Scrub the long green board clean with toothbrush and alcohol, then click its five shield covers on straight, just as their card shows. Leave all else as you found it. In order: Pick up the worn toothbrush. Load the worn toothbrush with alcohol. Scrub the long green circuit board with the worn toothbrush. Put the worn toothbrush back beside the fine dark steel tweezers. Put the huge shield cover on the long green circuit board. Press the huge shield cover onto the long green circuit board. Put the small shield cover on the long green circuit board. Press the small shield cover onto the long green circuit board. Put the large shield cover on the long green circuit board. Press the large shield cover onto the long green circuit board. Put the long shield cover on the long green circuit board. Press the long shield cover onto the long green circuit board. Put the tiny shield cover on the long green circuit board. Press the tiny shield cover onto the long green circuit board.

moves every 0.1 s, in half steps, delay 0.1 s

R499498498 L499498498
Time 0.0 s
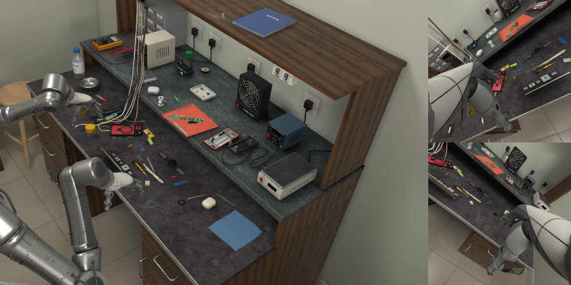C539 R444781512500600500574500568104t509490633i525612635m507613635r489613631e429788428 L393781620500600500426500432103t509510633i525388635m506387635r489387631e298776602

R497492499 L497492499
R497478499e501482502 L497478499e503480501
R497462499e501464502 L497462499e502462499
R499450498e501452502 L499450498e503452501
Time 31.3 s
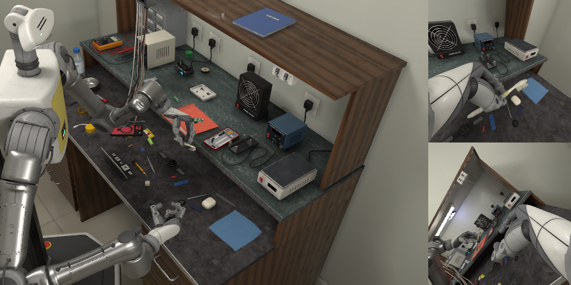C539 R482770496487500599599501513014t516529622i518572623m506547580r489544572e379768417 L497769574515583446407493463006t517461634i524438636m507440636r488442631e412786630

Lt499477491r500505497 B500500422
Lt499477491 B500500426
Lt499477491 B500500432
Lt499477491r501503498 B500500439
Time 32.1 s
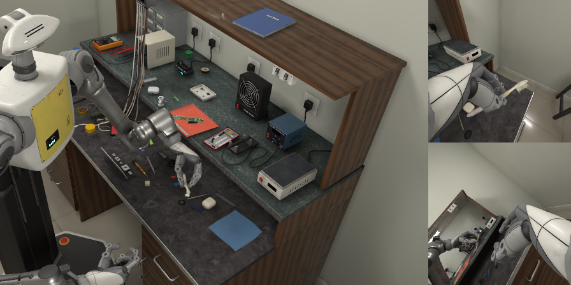C539 R455770453525500597597501475014t516529622i518572623m506547580r489544572e330768419 L498769521493583444400493501006t517461634i526439636m507440636r489441631e441786604

Lt499477491 B500500484
Lt499477491
Lt499477491i498513495r500503498
Lt499477491
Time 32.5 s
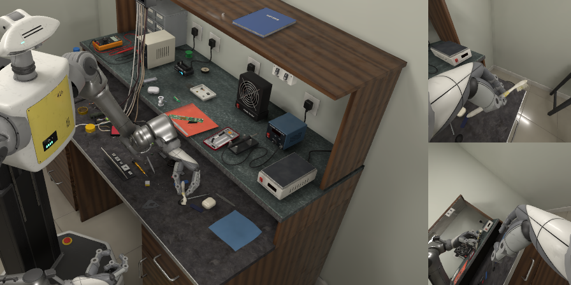C539 R450770449530500595595501470014t516529622i518572623m506547580r489544572e323768421 L497769513490583445400493506006t517461634i525438636m506440635r489442630e444786600

Lt499477491
Lt499477491r500502499
Lt499477491
Lt499477491
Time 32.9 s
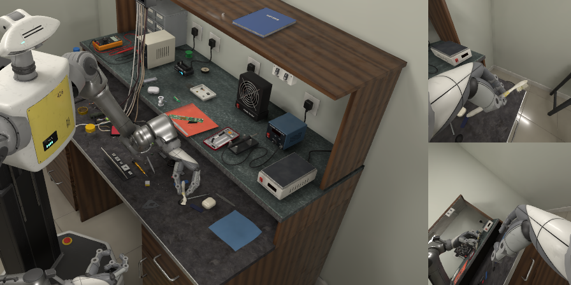C539 R450770449530500595595501470014t516529622i518572623m506547580r489544572e323768421 L497769514490583445400493506006t517461634i525439636m506440635r489441630e444786600

Lt499477491
Lt499477491
Lt499477491
Lt499477491
L500498513500498500500t499477491
L504498529503498501500t499477491
L516500554504494500500t499477491
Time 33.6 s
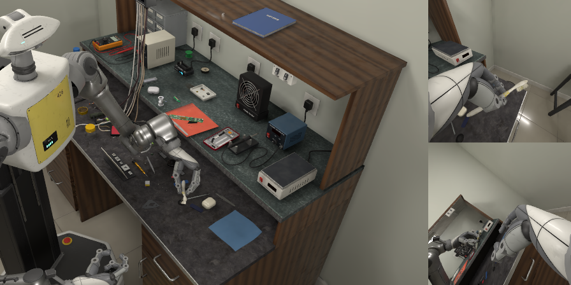C539 R450770449530500595595501470014t516529622i518572623m506547580r489544572e324768421 L497769515491583445400492505006t517461634i525439636m506440635r489441630e444786600

L529500577507490501500t499477491
L539500594508488503500t499477491
L543498603510488502500t499477491
L540500609510488502500t499477491e503484569
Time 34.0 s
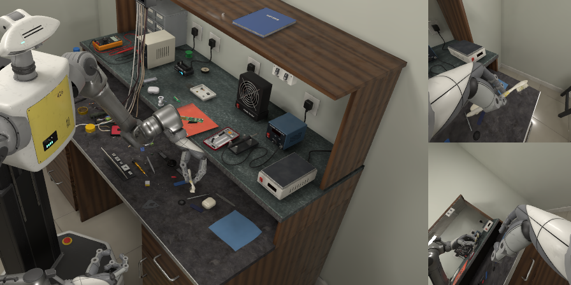C539 R450770449530500595595501470014t516529622i518572623m506547580r489544572e324768421 L504769531493585448400491498006t517461634i525439636m506440635r489441630e444785608

L535500614510488502500t499477491r499502499
L530498616511486499500t499477491
L524498619512486501500t499477491
L518500620510488502500t499477491
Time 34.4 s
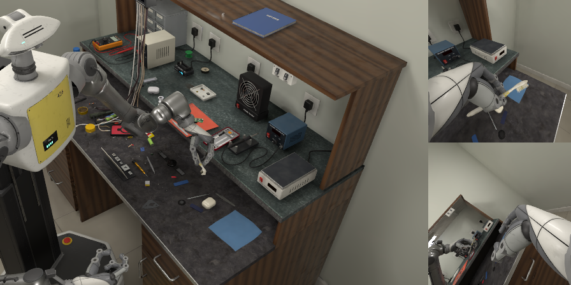C539 R450770449530500595595501470014t516529622i518572623m506547580r489544572e323768421 L511769555497589454401491488006t517461634i525439636m506440635r488441630e443782623

L513500619510488502500t499477491r501501500
L508500617512486501500t498477491
L503500616512486501500t498477491r500502499
L497500612510486502500t498477491r500503499
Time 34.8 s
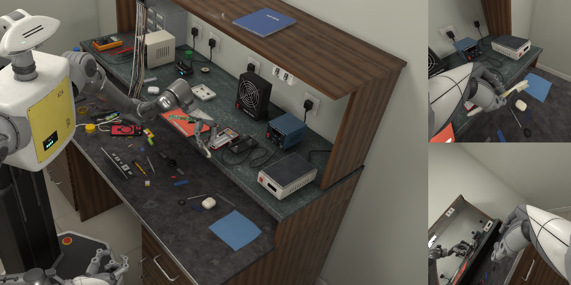C539 R450770449530500595595501470014t516529622i518572623m506547580r489544572e323768421 L514770580499592460403490479006t517461634i525439636m506440635r489440631e438779637

L492500612510486502500t498477491
L498500609512488501500t498477491
L506500609512488501500t498477491
L515500610512488501500t498477491
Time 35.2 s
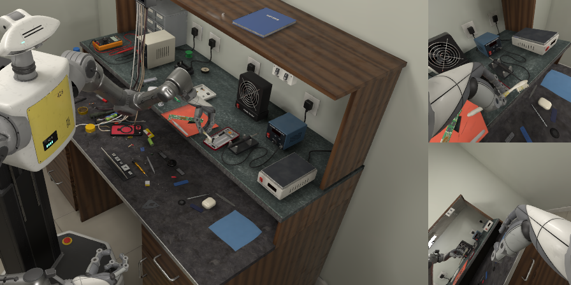C539 R450770449530500595595500470014t516529622i518572623m506547580r489544572e324768421 L514770604501594467405491469006t517461634i525439636m506440635r489440631e430775648

L518500611512486501500t498477491e479470545
L518500611510486502500t498477491
L516500611510486502500t498477491
L516496611512484501500t498477491
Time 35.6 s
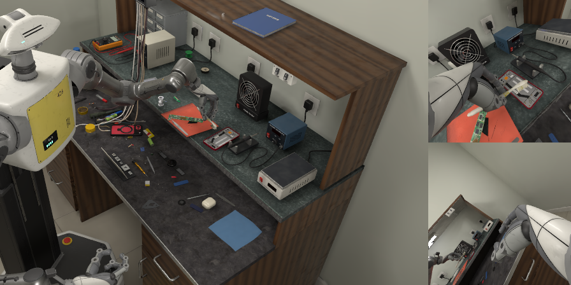C539 R450770449530500595595501470014t516529622i518572623m506547580r489544572e324768421 L518771627502596473409491460006t517461634i525439636m506440635r489440631e425769657

L514492610512480501500t498477491
L509486610512476501500t498477491
L506482609510472502500t498477491
L505478610511470504500t498477491
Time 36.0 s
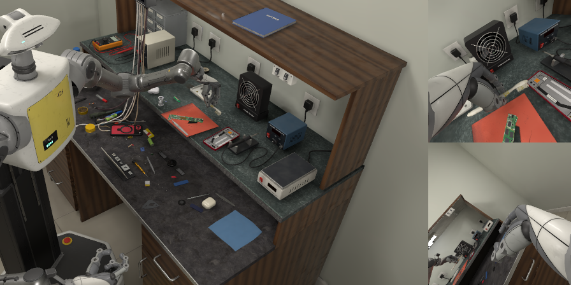C539 R450770449530500595595501470014t516529622i518572623m506547580r489544572e324768421 L521769651504598481416493446006t517461634i525439636m506440635r489440631e423764663

L502478609512468503500t498477491
L502476609512468503500t498477491
L502476609512468503500t498477491
L506476608510468502500t498477491e516462521
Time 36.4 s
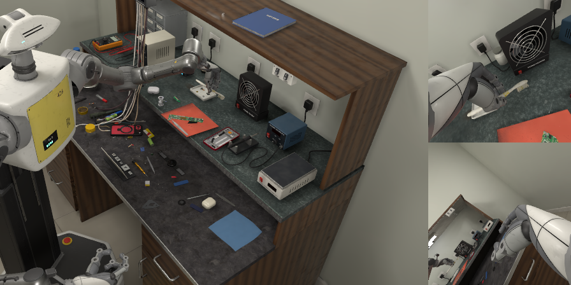C539 R450770449530500595595501470014t516529622i518572623m506547580r489544572e324768421 L522765674505599488430495429006t517461634i525439636m506440635r489440631e424758668

L510476608510468502500t498477491
L527480602510468502500t498477491
L548486590507470501500t497477491
L561490569504476500500t497477491
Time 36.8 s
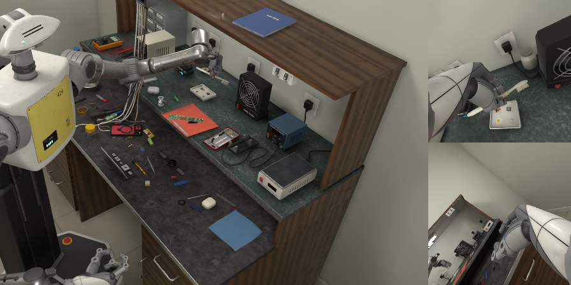C539 R450770449530500595595500470014t516529622i518572623m506547580r489544572e324768421 L526761697504600494448497415006t517461634i525439636m506440635r489440631e429750672

L558492550504482500500t497477491
L544494533504488498500t497477491
L526496519504492498500t497477491
L512496508t497477491
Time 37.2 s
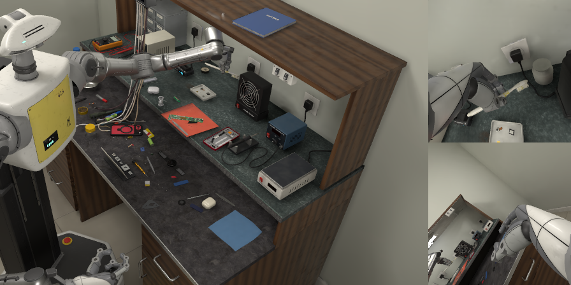C539 R450770449530500595595501470014t516529622i518572623m506547580r489544572e324768421 L537760707504600496458498409006t517461634i525439636m506440635r489440631e442742669

Lt497477491
L499498498501498497500t497477491
Lt497477491
Lt497477491
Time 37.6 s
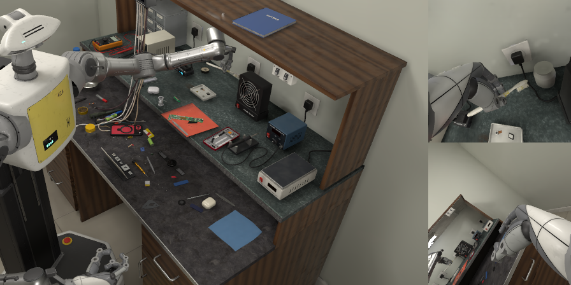C539 R450770449530500595595501470014t516529622i518572623m506547580r489544572e324768421 L538760708505600497460499408006t517461634i525439636m506440635r489440631e444741669

Lt497477491
Lt497477491
Lt497477491
Lt497477491
Lt497477491
L497496497t497477491
L497494495t497477491
Lt497477491m500507496
Lt497477491r500502499
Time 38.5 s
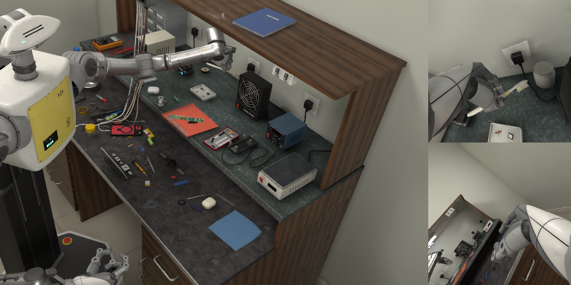C539 R450770449530500595595501470014t516529622i518572623m506547580r489544572e324768421 L538760708505600497460499408006t517461634i525439636m506440635r489440631e444741669

L497498499t497477491
Lt497477491m500507497
Rt500502500i500498500 L499498498t497477491
Rt501505500i501496500 L507496497t497477491
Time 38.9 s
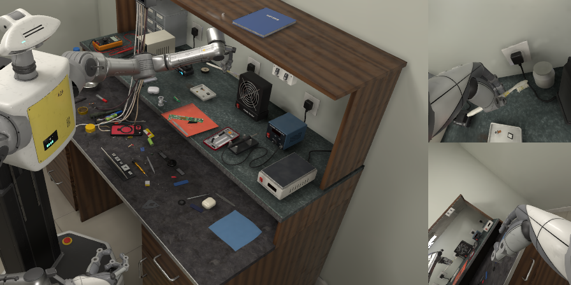C539 R450770449530500595595501470014t516529622i518572623m506547580r489544572e324768421 L538760707505600497460499408006t517461634i525439636m506440635r489440631e444741669

Ri501496500 L520496495500498500500t497478491
Rt501505500i501495500 L536496492501496502500t497478491
Rt501505500i500496500 L547498492501494502500t496478491
Rt501505500i500495500 L552496489503494501500t496478491
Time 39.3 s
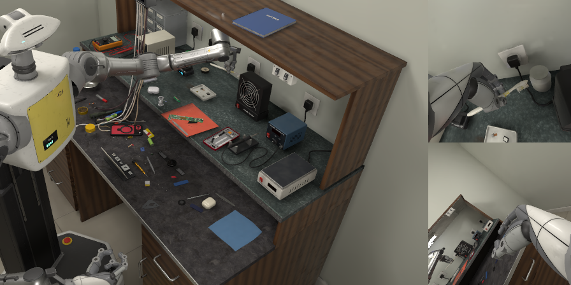C539 R450770449530500595595501470005t517535622i519567624m506547580r489544572e324768421 L544760706504600497462499408006t517461634i525439636m507439635r489440631e449740666

Rt501505500i500495500 L552496489503494501500t496478491
Rt501505500i501495500 L552496489503494501500t496478491
Rt501505500i501495500 L547500492500494500500t496478491
Rt501505500i501495500 L532510492t496478491
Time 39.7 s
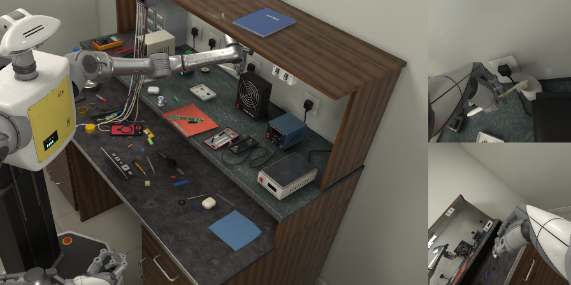C539 R450770449530500595595501470000t518542622i519561624m507547580r489544572e324768421 L556760705502600498466499406006t517461634i525439636m507440635r489440631e462734659

Ri500495500 L515518495502498499500t496478492
Ri500498499 L504522498t496478492
Rt500504498i500495497m500500498r500500498 L497520499t496478492
Rt500504499i500496498m500500497r500500497 L496518500t496477491
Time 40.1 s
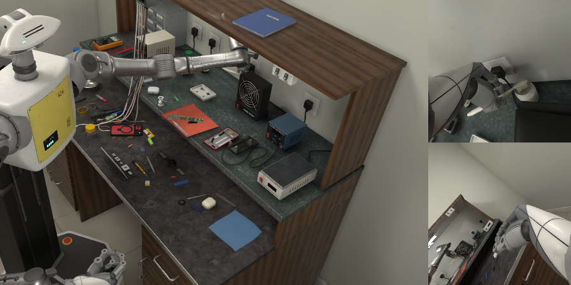C539 R450770449530500595595501470000t519545623i520558624m507547580r489544571e323768421 L559764704502600498467499405006t517461634i525439635m507440635r489440631e467732654

Rm500500496r500500497 L497512499t496477491
Rm500500497r500500497 L497510499t496477491
Rm500500497r500500497 L497508497t496478491
Rr500501498 Lt496478491
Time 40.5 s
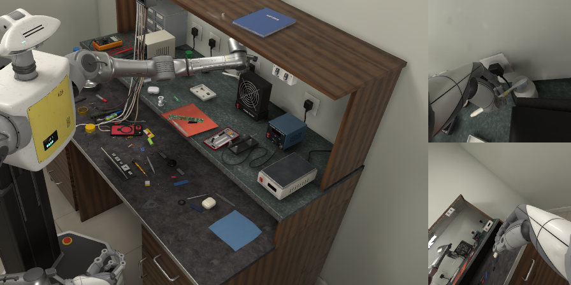C539 R450770449530500595595501470000t519545623i519558624m507547575r489544567e323768421 L559767704503600498467499405006t517461634i525439635m507439635r489440631e466734654

Lt496478491
Ri501497499 L499498498t496478491
Lt496478491
Lt496478491
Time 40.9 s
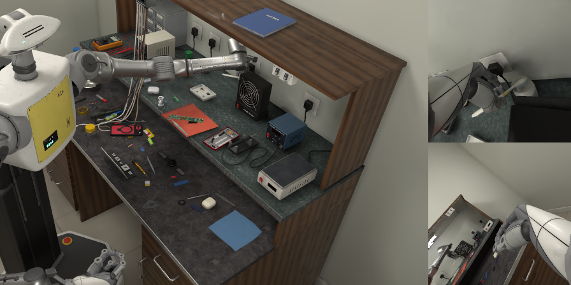C539 R450770449530500595595501470000t519545623i520558624m507547574r489545566e324768421 L559767704503600498467499405006t517461634i525439635m507439635r489440631e466734654

Ri500497498 L497496499t496478491
Rt500502498 L497488499t496478492
L497478499t496478492
L497470499t496478492r500502500e503484505
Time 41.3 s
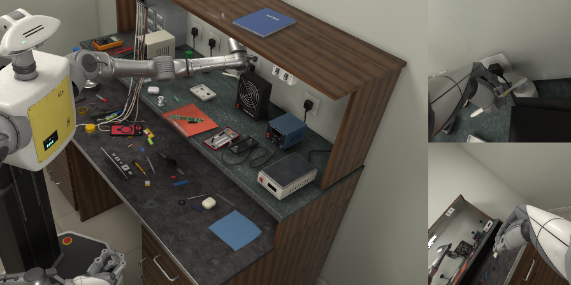C539 R450770449530500595595501470000t519545622i519558624m507547574r489545566e324768421 L559766704503600498467499405006t517461634i525439635m507440635r489440631e466734654

Ri501498499 L496466500t496477491r500501500
L496466500t496477491
L497474499t496478491r500502499
L497484499t496478491
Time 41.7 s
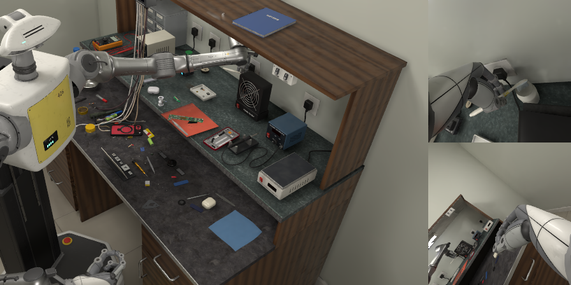C539 R450770449530500595595501470000t519545622i520557624m507547574r489545566e323768421 L559760704503600498467499405006t517461634i525439635m507440635r488440631e466731655

Lt496478491
Lt496478491
Lt496478491
Lt496478492
Lt496478492
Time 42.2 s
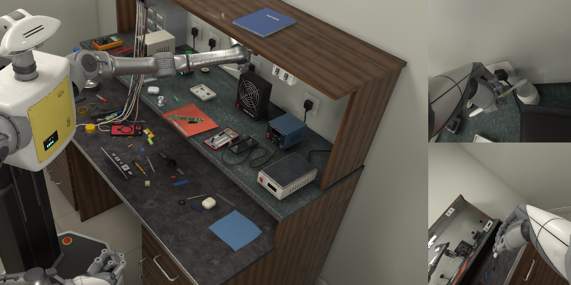C539 R450770449530500595595501470000t519545622i520558624m507547574r489545566e323768421 L559759704502600498467499405006t517461634i525439635m507440635r488440631e467730655

Lt496478492
Lt496478491
Lt496478491
Lt496478491
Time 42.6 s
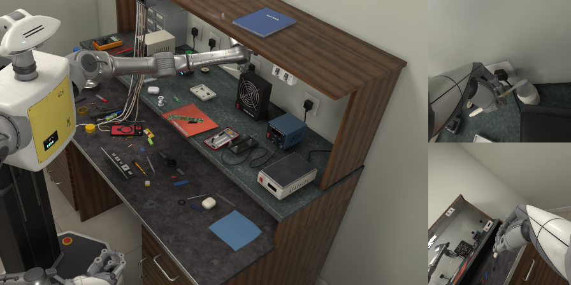C539 R450770449530500595595501470000t519545622i520558624m507547574r489545566e323768421 L559759704502600498467499405006t517461634i525439635m507440635r488440631e467730655

R497500497 Lt496478492
Lt496478492
Lt496478492
Ri500499499 Lt496478491
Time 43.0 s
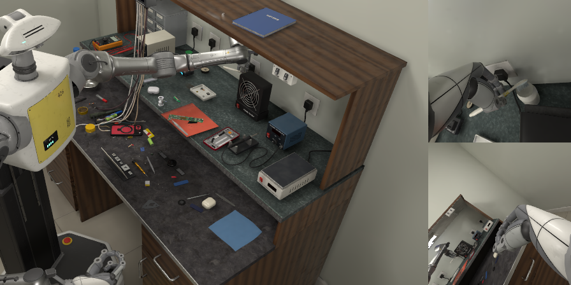C539 R450770449530500595595501470000t519545622i520558624m507547574r489545566e323768421 L559759704502600498467499405006t517462634i525439635m507440635r488440631e467730655

Lt496478491
Lt496478491
Ri500498499 L485498500500502500500t496478492
L468498502499504498500t496478492
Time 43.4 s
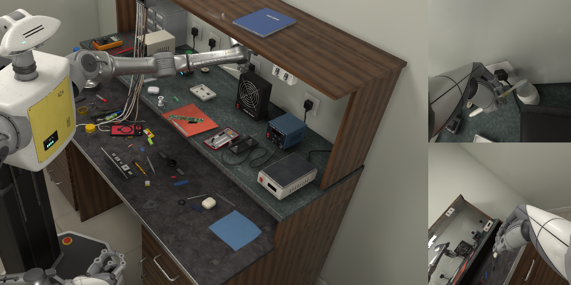C539 R450770449530500595595501470000t519545622i520558623m507547574r489545566e323768421 L559759704502600498467499406006t517461634i525439635m507440635r488440631e467730655

R497498499 L435500508498508496500t496478492
L401500510498510496500t496478492
L381500495499516498500t496478491
L376500471497520499500t496478491
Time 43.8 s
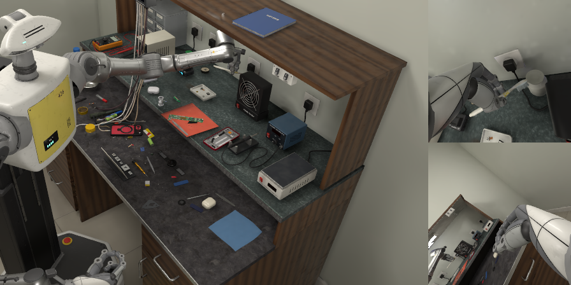C539 R450770449530500595595501470000t519545622i520558623m507547574r489545566e323769421 L544760706505600498462500408006t517462634i525439635m507440635r488440631e453738665

L392504438496526500500t496478491e390552533
L413508412496530500500t496478492e410548515
L443514392494534501500t496478492m499508496e440544499
L471520379489536501500t496478492e467540486
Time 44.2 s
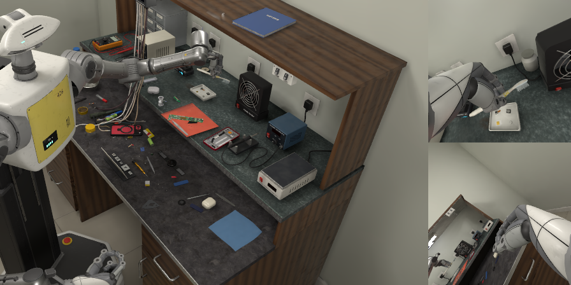C539 R450770449530500595595500470000t519545622i520558623m507547574r489545566e324769421 L524761692507600496444500417006t517462634i525439635m507440635r488440631e429750672

L486524374487536500500t496478492
L492524374487536500500t496478491m500507496
L494524373486536498500t495478491
L494522373488536497500t495478491r500501500
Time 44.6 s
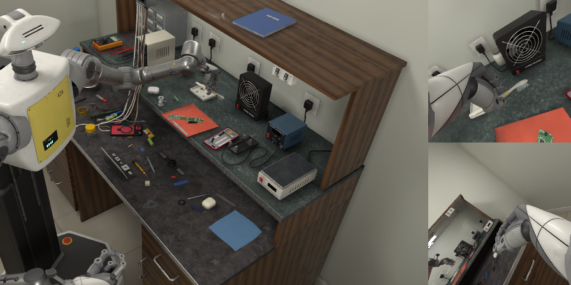C539 R450770449530500595595501470000t519545622i520558623m507547574r489545566e324768421 L522766666505599488425496434006t517462634i525439635m506440635r488440631e423758668

L491520372488534497500t495478492
L487514372488532497500t495478492
L482510372486526498500t495478492r500502499e507528472
L480504371486522498500t495478492
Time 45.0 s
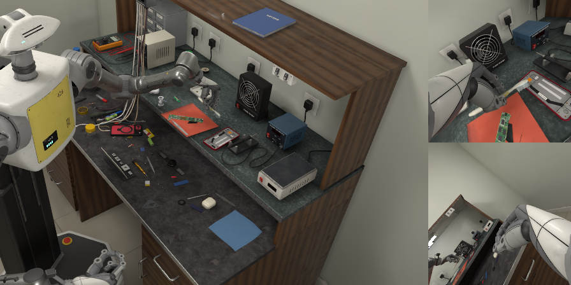C539 R450770449530500595595501470000t519545622i520558623m507547574r489545566e324768421 L520770639504598479412494453006t517462634i525439635m506440635r488440631e423765662

L478500371486518498500t495478492
L476498372488516499500t495478492
L479498373487516500500t495478491m500507497
L484496375486516498500t495478491
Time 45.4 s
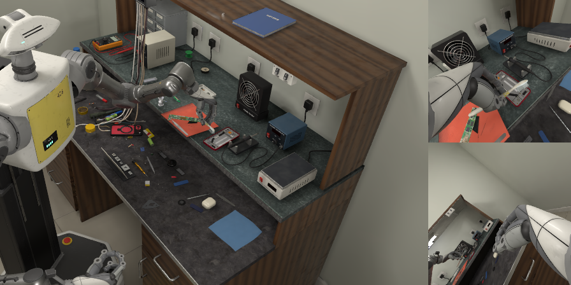C539 R450770449530500595595501470000t519545622i520558623m507547574r489545566e324769421 L515770612503596471407492465006t517462634i525439635m506440635r488440631e426771655

L492496374486516498500t495478491
L501498374488516499500t495478492
L503498373488514499500t495478492
L498496371488514497500t495478492
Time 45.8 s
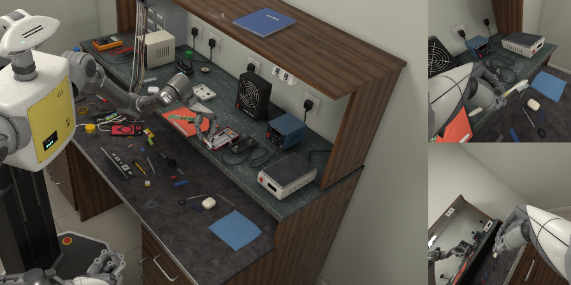C539 R450770449530500595595501470000t519545622i520558623m507547574r489545566e324769421 L515770586500593463403491476006t517462634i525439635m507440635r488440631e434776644

L490496368488514497500t495478492
L483496367488516497500t495478492
L474496369486516498500t495478491
L466496370487514500500t495478491
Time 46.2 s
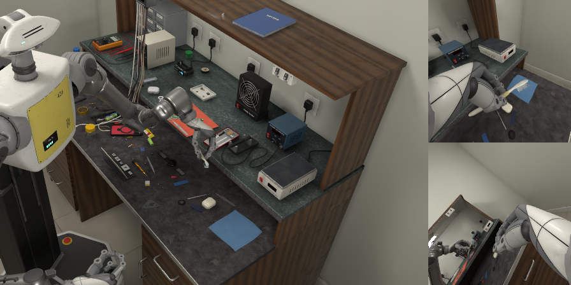C539 R450770449530500595595501470000t519545622i520558623m507547574r489545566e324769421 L512769558498590456401491487006t517462634i525439635m507440635r488440631e443780628

L459498373488514499500t495478492
L455498378488514497500t495478492e505514429
L452496386488514497500t495478492
L448496396488514497500t495478492
